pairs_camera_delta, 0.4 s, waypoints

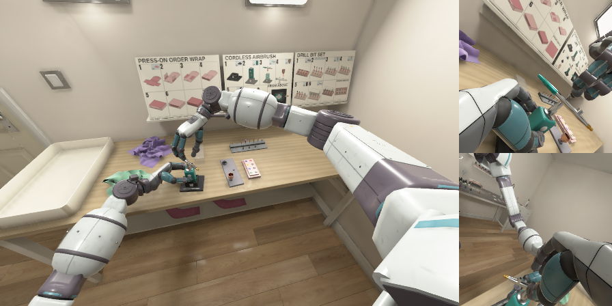R -172 6 638, -19 88 43, -69 20 -70, 30, tips 22 33 153, 29 83 154, 6 84 154. L -191 103 720, 97 17 20, 5 64 -76, 31, tips 21 -32 153, 30 -84 154, 6 -84 154. Camera 610, 0 -77 -64

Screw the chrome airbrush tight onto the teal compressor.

R: position x=-3 y=+2 z=-1 rotation rx=-0.1 ry=+3.5 rz=+1.6 grip=-1 thumb thumb_x=+0 thumb_y=+2 thumb_z=+0 index index_x=+0 index_y=-2 index_z=+0 middle middle_x=+0 middle_y=-1 middle_z=+0 | L: position x=+0 y=+0 z=+0 rotation rx=+0.1 ry=-0.1 rz=+0.0 grip=-15 thumb thumb_x=+1 thumb_y=-12 thumb_z=-3 index index_x=+0 index_y=+9 index_z=-2 middle middle_x=+0 middle_y=+6 middle_z=-2
